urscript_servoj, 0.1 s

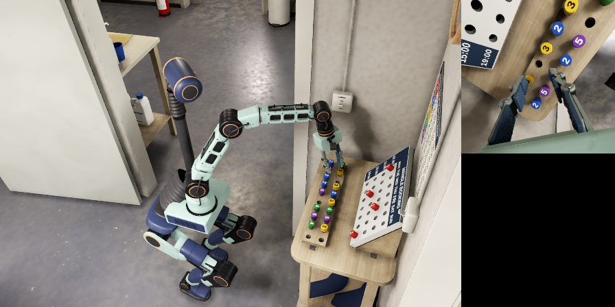R joints -27 25 -4 67 -3 75 69, 584 221 890, 24 1 -97, -68 -71 -18, 45. Torso joints 53. Base. Camera 748 -1003 2115, -34 65 -68, 92 38 -10
servoj([-0.4723, 0.4341, -0.0761, 1.1760, -0.0604, 1.3058, 1.1991])
rq_move(172)
set_torso([0.053])
set_base([0.000, 0.000, 0.0000])

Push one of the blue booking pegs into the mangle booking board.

servoj([-0.5111, 0.5782, -0.0471, 0.9349, -0.0179, 1.5219, 1.2517])
set_base([0.000, 0.000, 0.0002])
